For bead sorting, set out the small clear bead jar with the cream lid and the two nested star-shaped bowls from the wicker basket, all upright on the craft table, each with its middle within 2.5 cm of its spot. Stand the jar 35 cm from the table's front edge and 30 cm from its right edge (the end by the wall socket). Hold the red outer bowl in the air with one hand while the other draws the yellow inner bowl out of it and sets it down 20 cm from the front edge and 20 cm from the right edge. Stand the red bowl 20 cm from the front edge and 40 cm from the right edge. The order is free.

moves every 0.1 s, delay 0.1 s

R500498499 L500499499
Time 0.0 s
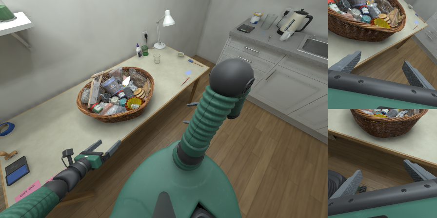C558 R536657343435568535526477594110e540546303 L427648293521561577597477492110e446542213

B501498500
B504493499
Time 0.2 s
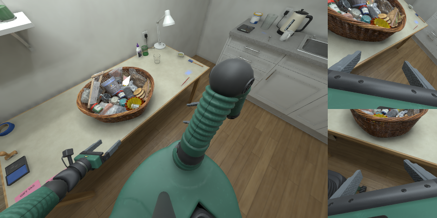C558 R536657343435568534526477594110e540546303 L427648294521561577597477492110e446542213

B509486498
B514478497
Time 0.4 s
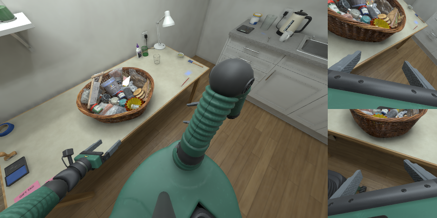C557 R536657344435568535526477594110e540546304 L427648294521560577597476492110e447542214

B518471496
B521465496
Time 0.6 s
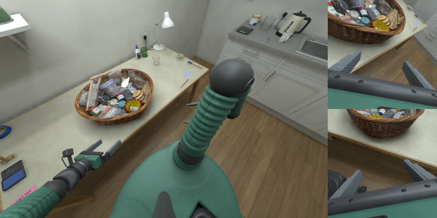C557 R536657344435568535526476594110e541546304 L427648294521560577597476492110e447542214

B525459495
B528454494
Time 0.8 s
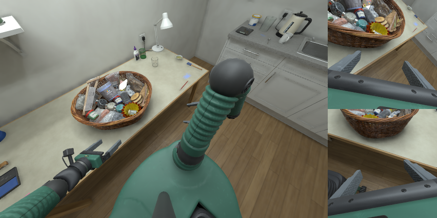C557 R536657344435568535526477594110e540546302 L427648294521561577597476492110e447542212

B530450493
B532446493
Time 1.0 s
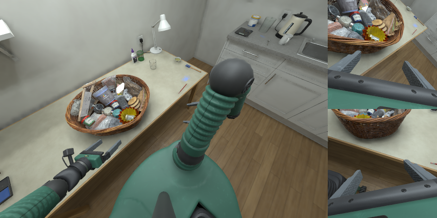C557 R536657344435568535526477594110e540546302 L427648294521561577597477492110e446542211

B535443493
B536442492
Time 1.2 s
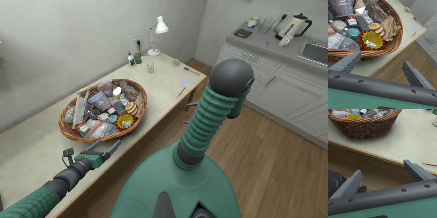C557 R536657344435568535526477594110e540546301 L427648294521561577597476492110e446542211

B536441492
B536440492
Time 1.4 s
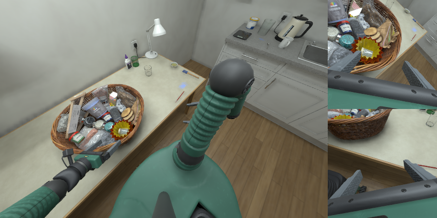C558 R536657343435568535526477594110e539546300 L427648294521561577597477492110e446542210

R501499499 B536440492
L501498499 B536442492
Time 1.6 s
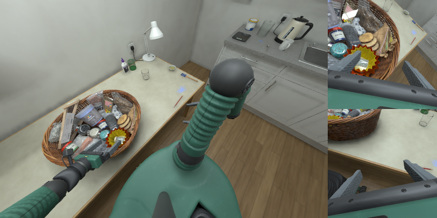C558 R536657343435568535526477594110e539546300 L427648294521561577597477492110e446542210

B534445493
B532448494
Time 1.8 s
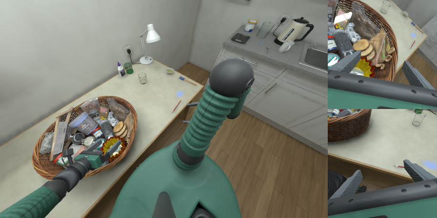C558 R536658343435568534526477594110e539546299 L427648293521561576597477492110e445542209

B529452494
B526457494
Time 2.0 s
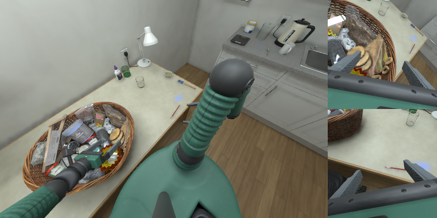C558 R536658343435568534526477594110e539546299 L427648293521561576597477492110e446542209

B523462495
B519468496
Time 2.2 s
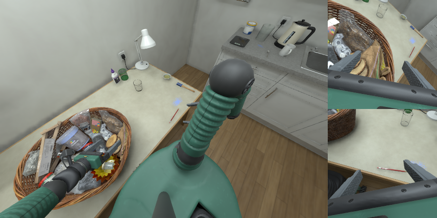C558 R535658343435568534526477594110e539546299 L426648293521561576597477492110e445542210

B515475497
B511482497
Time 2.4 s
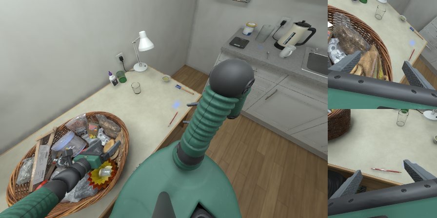C558 R535658342435568534526477594110e539546300 L426648292521561576597477492110e445542210

B507489498
hold
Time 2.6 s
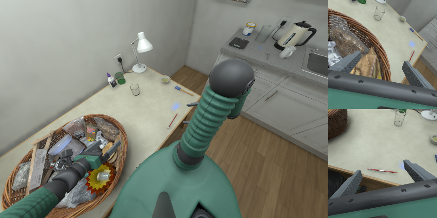C558 R535658342435568534526477594110e538546300 L426648292521561576597477492110e445542211

hold
R499497498 L499498496
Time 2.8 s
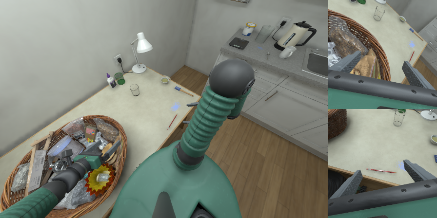C558 R535658342435568534526477594110e539546301 L426648292521561576597477492110e445542212

R496496506502500497500 L494498495500501502500
R492496517504499494500 L488498494499503505500
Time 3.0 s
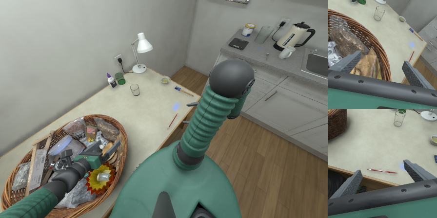C558 R535657343435568535526477594110e539546303 L426648293521561577597477492110e446542213

R485494528507498490500 L479498490498505509500
R480491536509498486500 L471498485498507512500
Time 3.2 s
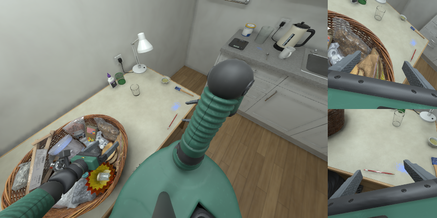C558 R533657348439570536523472593110e537545300 L423648291521562575598481489110e446542213

R471489539510497485500 L466497482497508513500
R464487539511497485500 L464497480497509514500
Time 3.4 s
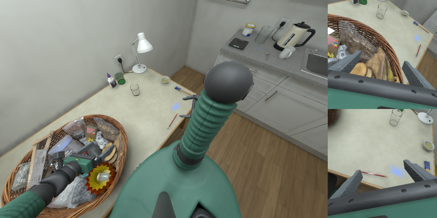C558 R528655356446574540518464591110e534543295 L417647288519565573598490484110e445542212

R458488536511496486500 L463497480497509514500
R454488533510495487500 L463497480497509514500
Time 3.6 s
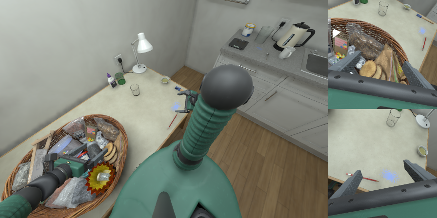C558 R520653364452576544511456589110e531541291 L409647284517569571597499478110e445542212

R450489528509495489500 L464497481497509514500
R447489523508495491500 L464497481496509514500
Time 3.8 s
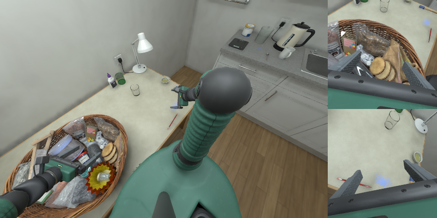C558 R511651371457577547503450586110e528541288 L401647280514572568595509471110e443542212

R445489517508495492500 L464497480496509513500
R443489513508495493500 L464497480496509513500
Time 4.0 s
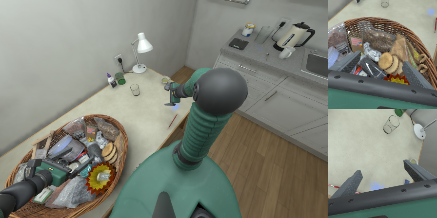C558 R499649376460577549497445584110e526541287 L394646277512575565592517464110e441543212

R441489508507495495500 L464497480495509513500
R441490503506496496500 L465497480495510513500
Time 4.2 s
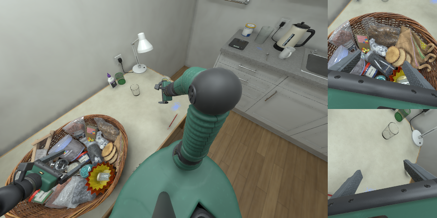C558 R488648378462577552491441580110e524541287 L386646273509578562587524458110e439544212

R441491498505496497500 L468496480495510513500
R443492494505497497500 L472497481495510512500
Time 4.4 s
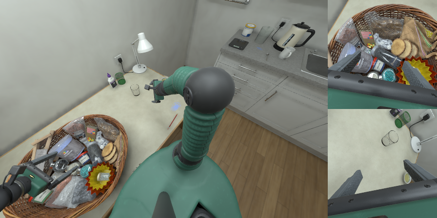C558 R475646379463576554487438578110e522541288 L379645268506581559581530450110e437544212

R455494492503498498500e485502502 L480497484495508510500
R467495492502498499500e483502497 L488498487496506507500
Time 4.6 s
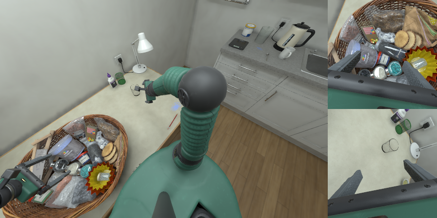C558 R464645377464575555484437576110e519541290 L374645265504583555575535443110e435545213

R474495492502498500500e483502494 L492498490497505506500
R475496491e483502494 L493498490497504505500
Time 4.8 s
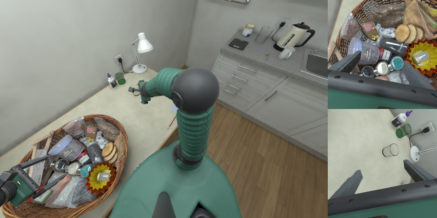C558 R458645376464575555483436575110e515542289 L372645262502585553571536439110e435545212

R467496487502499500500e481502494 L492498487497506506500
R456497480e479504494 L490499482495509509500
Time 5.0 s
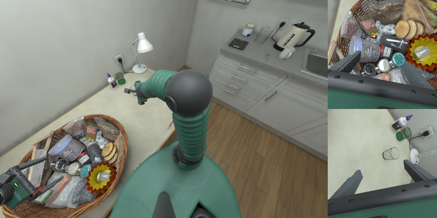C558 R452645374463574556483435574110e512542288 L370645260501586551567538436110e435545212

R449498473501499499500e479505495 L490499479493511510500
R449499468e480505496 L491499477493511510500
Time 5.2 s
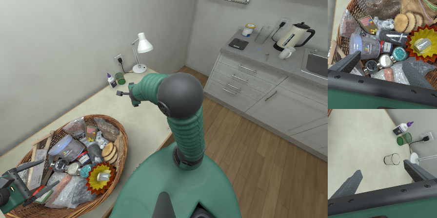C558 R442644370463574557482435574110e508543287 L367645256498588548560539430110e435545212

R452499465499500500500e481505495 L494498476493511510500
R455499461498500500500 L498499476493512510500
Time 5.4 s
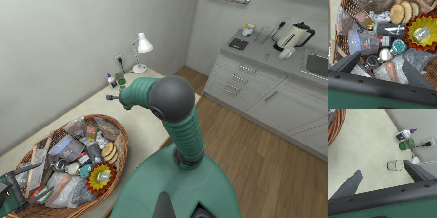C558 R432645363464574557481435573110e504544286 L366645252496590544551540424110e436545211

R459500457498500499500 L500499476492512510500
R462501455497501500496 L500499476492512509500
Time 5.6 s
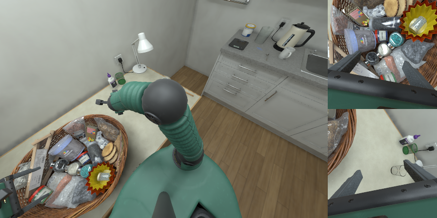C558 R422645355464575555481436575110e500545285 L365645247493592540541539417110e437544210

R466503452496501500500e485506498 L501499477492512509500
R469504449495502499489e486507503 L501499477492512509500
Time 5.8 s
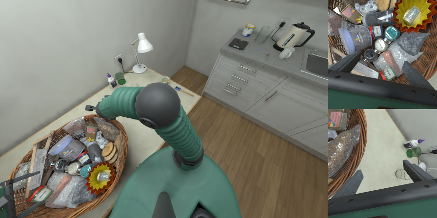C558 R414645345465577554482438576106e497546283 L365645242490593535531537412110e439543209

R474505447494502497500e484508504 L501499476491512509500
R477508446492502496485e482510504 L501498476491512508500
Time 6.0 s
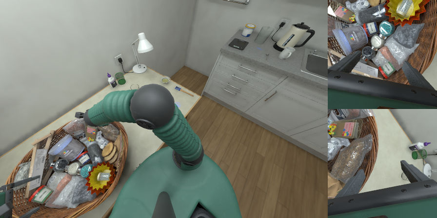C558 R408647334467579552482441579095e494547284 L365645237487594531521533408110e442542208

R481510444491503496500e481511505 L501498476491512507500
R485512443491504495484e479513504 L501499476491512507500
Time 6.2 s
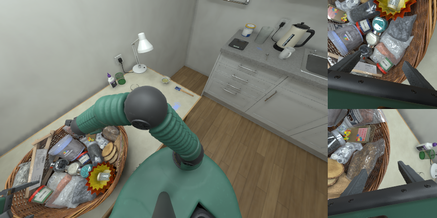C558 R403649323471583548482446582080e490549284 L365645232484595526511528405110e444542207

R490513442490504494500e477515504 L501499476491513507500
R494515441489504492489e476517505 L502499476491513507500
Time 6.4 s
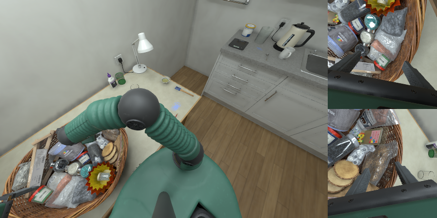C558 R400651311475587543482452586065e486552285 L365646227481596522500522403110e445541206

R498517442489505491500e473521505 L501498476490513506500
R502519442489506489500e471525505 L501498476490513506500
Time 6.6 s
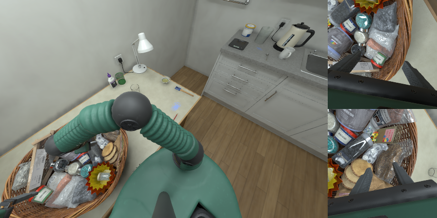C558 R399655298482591537482460590055e481555286 L365646222478596518490516402110e447541205

R503515457491504491500e476523508 L501498482493509504500
R503507479495502496500e487516514
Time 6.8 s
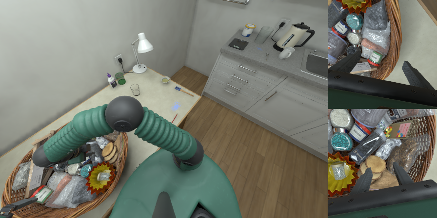C558 R400659287491595531484468593055e475560287 L365646217476596513480509402110e449541204

Re494511519
R502499502e496511521 L502498501499500500500
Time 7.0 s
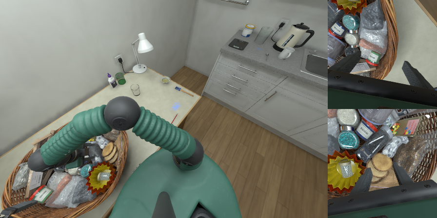C557 R400660284493596529484471594055e473564289 L365646216476596513479507403110e450541204

Re495513521
R502501495499501498496e491516516 L501499497499502501500
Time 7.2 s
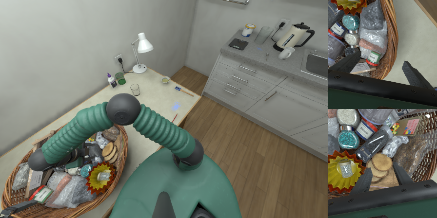C558 R400660284493596528484471594055e472566293 L365645216476596512479507403110e450541204

R506510474495503493500e482523503 L501498488496506503500
R510518456491505488500e475529491 L501498479492510504500
